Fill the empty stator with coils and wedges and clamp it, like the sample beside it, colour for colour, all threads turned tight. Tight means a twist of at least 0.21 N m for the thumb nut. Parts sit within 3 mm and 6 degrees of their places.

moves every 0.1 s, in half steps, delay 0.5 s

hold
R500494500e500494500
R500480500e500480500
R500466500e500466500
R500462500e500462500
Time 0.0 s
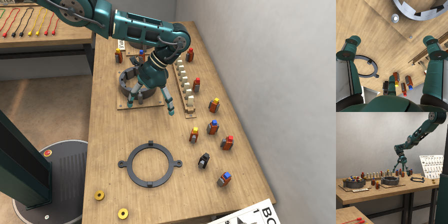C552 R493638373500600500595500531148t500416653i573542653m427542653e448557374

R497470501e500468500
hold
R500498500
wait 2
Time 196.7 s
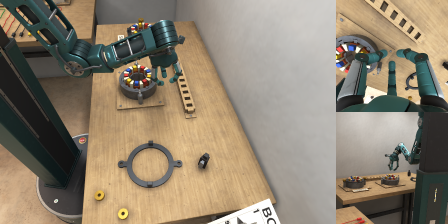C552 R510633390519598506532500405026t500479653i518511652m482511652e442596373

R545492401442432472500
R522494408439430482500
R500498414438428495500
R479500418435426508500
R457504423438426518500
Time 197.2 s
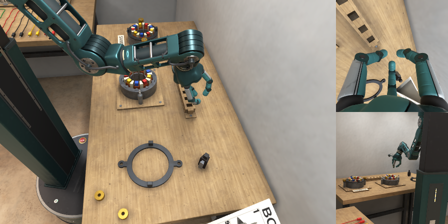C552 R536631367552586496565458437026t500479653i518511652m482511652e454589367

R438508432443428529500
R414510441450430540500
R394510451457430549500
R376510463465432554500
R366508475476434556500
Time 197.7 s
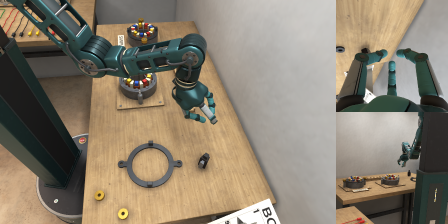C552 R535630344558581490581444517026t500479653i518511652m482511652e453590365

R373508487494434557500
R394510490508434554500
R436512478510430538500
R473510467507428523500
R496512465503438511500
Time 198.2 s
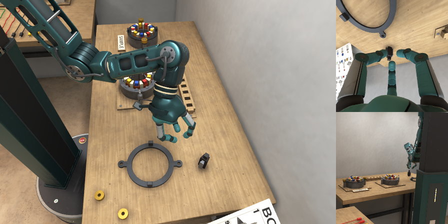C552 R506633332527596489563491577026t500479653i518511652m482511652e441596366

R504516470501454503500
R504532481498472499500
R502546492498486499500
R501546498498494499500
R501536498
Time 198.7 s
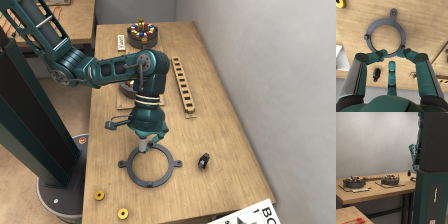C552 R490636326499600501509499600026t500479653i518511652m482511652e434599364

R500520500
hold
hold
R500500500
Rt500499500i501500500m499500500
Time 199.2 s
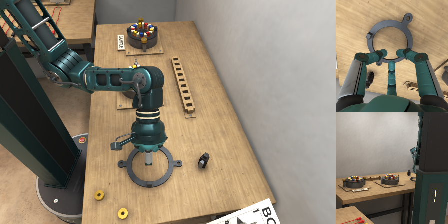C552 R491645323499600500494500600026t500479653i518511652m482511652e430600365

Rt500487503i512507503m488507503
Rt500458504i537521504m463521504
Rt500431493i560535494m440535494
Rt500431483i564537483m436537483
Rt500452480i546527480m454527480
Rt500476486
Rt500493495
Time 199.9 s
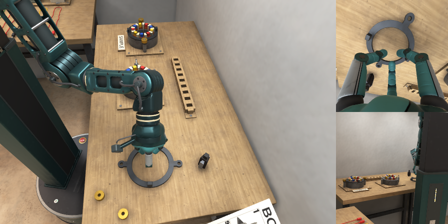C552 R491646323499600500494500600030t500476653i520512653m480512653e430600365

Rt500493494
Rt500496496
Rt500512509i487493509m513493509
hold
hold
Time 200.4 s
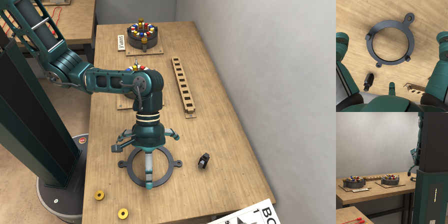C552 R491646323499600500494500600148t500398641i593554639m407554639e430600365

hold
hold
Rt500501500
hold
hold
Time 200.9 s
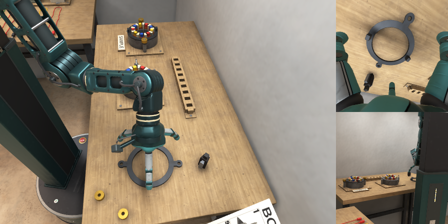C552 R491646323499600500494500600148t500403645i584549645m416549645e430600365

R500504500
R501512498
R502522497501502498500
R505532496501504498500
R504538498500504500500
R502540497500504500500
R501540498
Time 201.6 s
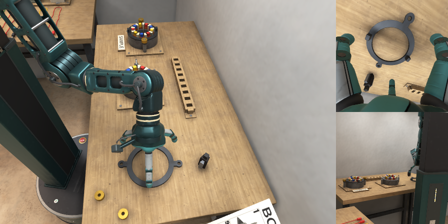C552 R491647323499600500494500600148t500406647i582547646m418547646e430600365

R500536500t500503502i498499502m502499502
R500526500t500508505i493496505m507496505
R500516500t500512506i489494506m510494506
Rt500511504i488493505m511494505
Rt500508501i490494502m510494502
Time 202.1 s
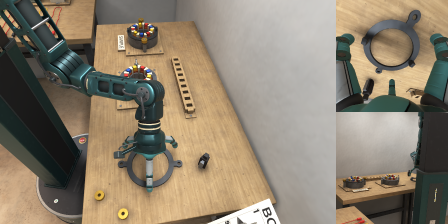C552 R492656322500600501497499600148t500406647i582547646m418547646e430600364

Rt500505501i502501500m499500500
Rt500502501i488493504m507496504
Rt500509503i478487506m517490506
Rt500514504i469482506m526485507
Rt500515504i472484505
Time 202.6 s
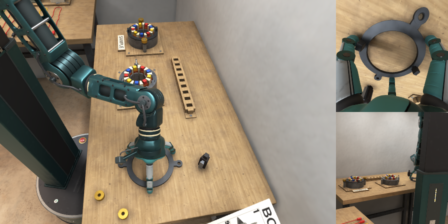C552 R492661322500600500497500600148t500415652i573542651m426543651e430600364

hold
R500502500
R500492500
R500478500
R500454500
R500436500
R500424500
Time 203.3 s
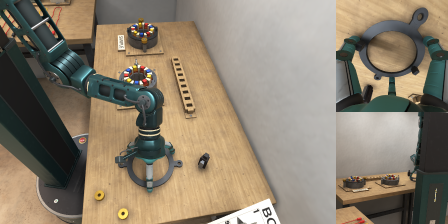C552 R492661322500600500497500600148t500416652i572541652m427542652e430600364

R501420503
R499422513500494500500
R495430527500488500500
R489446549500478500500
R485462572500466500500
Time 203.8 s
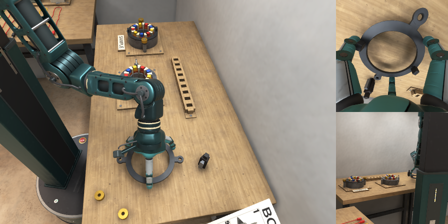C552 R492649322500600500497500600148t500416652i572541652m427542652e431600364

R482478596502454501500
R480488614502444501500
R478492627500436500500
R477494628500432500500
R476498630502428501500t499515504i473485505m523485506
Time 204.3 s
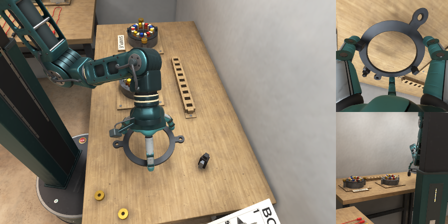C552 R491633330501600500485500599148t500416652i571541652m427542652e430600366

R476500630502426501500
R476502630503422499500i473485505m523485506
R477504628503422499500i473485505m523485506
R478506627503424499500t499515504i473485505m523485506
R480506619502428501500t499515504i473485505m523485506
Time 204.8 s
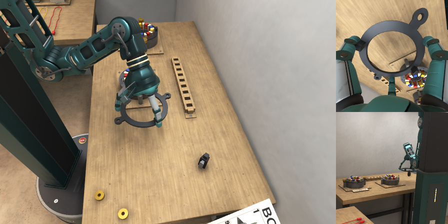C552 R484630364500600499431500572148t500416652i571541652m427542652e414603374

R483508602502440501500t499515504i473485505m523485506
R487506581503452499500t499515504i473485505m523485506
R490504555503468499500t499515504i473485505m523485506
R494502534503482502500t499515504i473486505m523485506
R498500515502492501500t499515504i473486505m523485506
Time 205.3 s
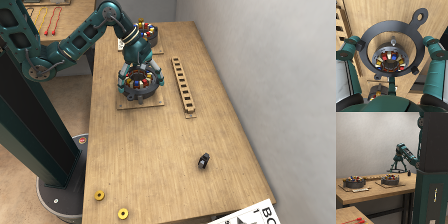C552 R478631397500600499401500511148t500416652i571541652m427542652e407604374

R501500505t499515504i473486505m523485506
Rt499515504i473486505m523485506
Rt499515504i473486505m523485506
Rt499515504i473486505m523484506
Rt499515504i473486505m523484506
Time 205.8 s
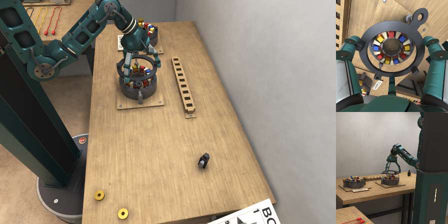C552 R475632410500600500401500485148t500416652i571541652m427542652e408604375

Rt499515504i473486505m523484506
Rt499515504i473486505m522484506
Rt499515504i473486505m522484506
R498500499t499515504i473486505m522484506
R498504499t499516504i473486505m522484506
R500510500t499516504i473486505m522484506
R498516499502500501500t499515504i473486505m522484506
R498520499t499515504i473486505m522484506
R498524499t499515504i473486505m522484506
R498526499t499515504i473486505m522484506
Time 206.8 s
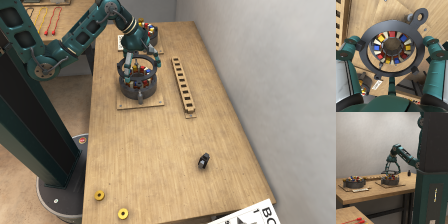C552 R476633410500600500401500484148t500416652i572541652m427542652e408604375

R498528499t499515504i473486505m522484506
R500526500t499515504i473486505m522484506
R500526500t499516504i473486505m522484506
R500522500t499516504i473486505m522484506
R500518500t499516504i473486505m522484506
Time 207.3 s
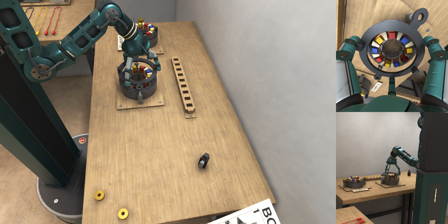C552 R475639410500600501401500484148t500416652i572541652m427542652e406604374

R500512500t499515504i473486505m522484506
R500508500t499512503i480490505m516488505
Rt500504501i493497502m505496502
R500502500t500499500i501500500m499500500
Rt500499500m499501500
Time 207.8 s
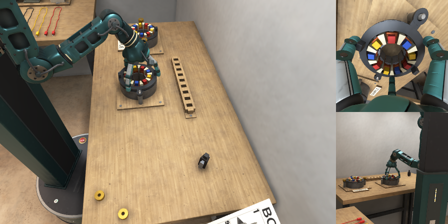C552 R475645410500600501401500484148t500417652i572541652m427542652e404604372

Rt500498500i501501501m499501500
Rt500498499i501501500m499501499
Rt500495498i505503498m496502497
Rt500490494i508505494m493504494
Rt500492495i507504495m494504495
Rt500496498m496502498
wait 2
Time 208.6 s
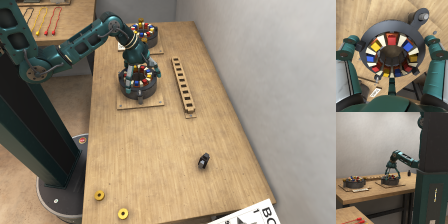C552 R475647410500600501401500484148t500413651i575543651m424544651e404604372

hold
hold
hold
hold
hold
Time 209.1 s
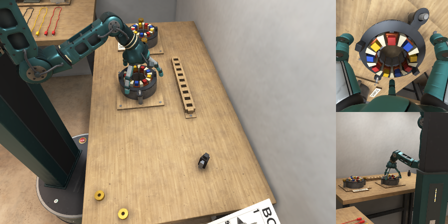C552 R475647410500600501401500484148t500405647i582547646m418548647e404604372

hold
R500484500
R500468500
R500454500
R500450500t500507504i498499502m505497503
R499460495499500502500t500512505i493496505m510494505
R498476485499504502500t500515505i489494506m513493505
R494488464500510500500t500510503i489493505m511494504
R489492440500518500500t500504501i490494503m508496502
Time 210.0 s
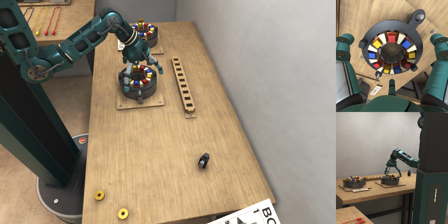C552 R475641410500600501401500484148t500406647i582547646m418547647e405604373

R485494409500530500500i491495501m509495501
R483494385499540502500t500501500i489494500m510494500
R488494369497548501500t500505500i490494500m510494500
R494494363498556499500t500510500i490494500m509495500
R494496359498560499500t500510500i490494500m510494500
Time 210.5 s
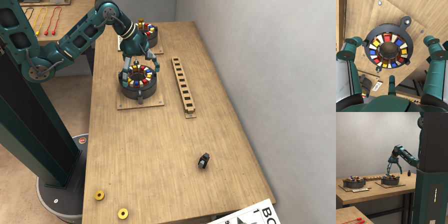C552 R475635405500600501401500489145t500420653i572541652m431540652e405604373

R486496356497560501500t500509500i490494500m510494500
R472498360497560501500t500508500i490494500m510494500
R461500362497560501500t500508500i490494500m510494500
R461502360497560501500t500509500i490494500m510494500
R466502358496556502500t500509500i490494500m510494500
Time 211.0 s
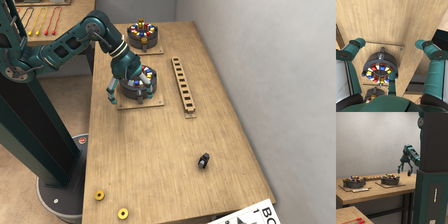C552 R471633370500600502407499536115t500430653i555532653m445531653e395603374

R473504358496550502500t500510500i490494500m510494500
R478506358497544501500t500509500i490494500m511494500
R480506367497538501500t500510500i489494500m511494500
R480508381497530501500t500512500i489494500m510494500
R484516406497522501500t500512500i495497500m505497500
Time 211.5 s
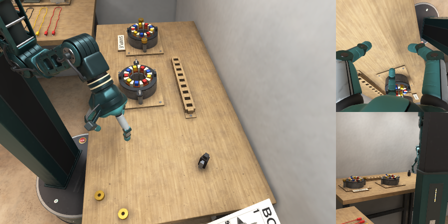C552 R462633333500600501438499578083t500442653i541523653m460523653e401604377

R489526433497514501500t500513500i495497500m504498500
R495542462497508501500t500513500
R499554483t500503499i495497499m505497499
R500552496t500507497i489494496m511494496
R501540498t500502499i499500499m501500499
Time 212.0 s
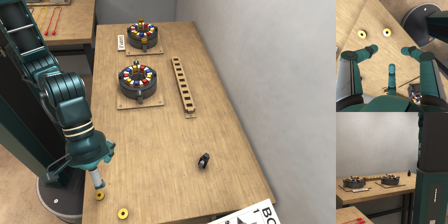C552 R457635301500600501465499594051t500459653i526515653m474515653e413603365

R500524500t500508499i495497498m505497498
Rt500499501i505503502m494503502
Rt500499501i502501501m498501501
Rt500499501i505503502m495503502
hold
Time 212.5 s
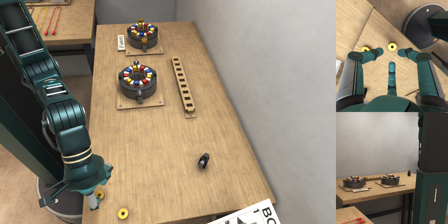C552 R456647296500600501468499595030t500471651i518510650m482510651e413603365

hold
hold
R500506500
R500514500
R497526501
R497534501500502500500
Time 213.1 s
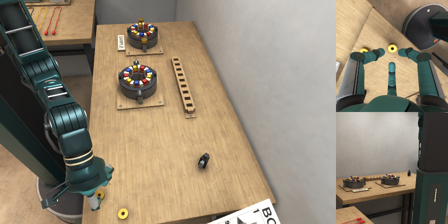C552 R456648296500600500468500595037t500473652i523513653m477513653e413603365

R498540499
R500538500t500502500i497498500m503498500
R500530500t500505500i495497500m505497500
R500518500498500499500
R500508500t500505500i495497500m505497500
